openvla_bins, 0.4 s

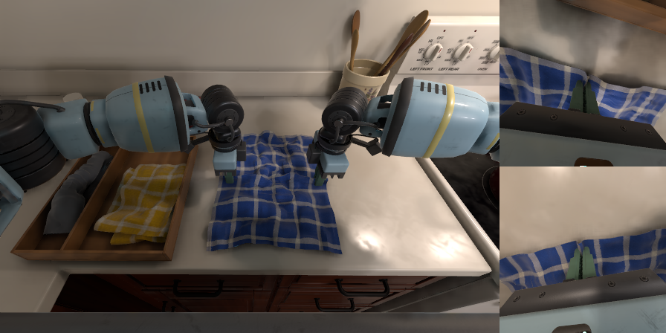R 179 34 562, 0 66 75, 1 75 -66, 3. L -53 28 568, 0 66 75, 0 -75 66, 3. Base. Head 0 49. Camera 1374, 0 -66 -75

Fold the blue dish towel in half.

129 99 100 134 129 129 13 127 100 100 134 128 131 13 128 128 128 128 128
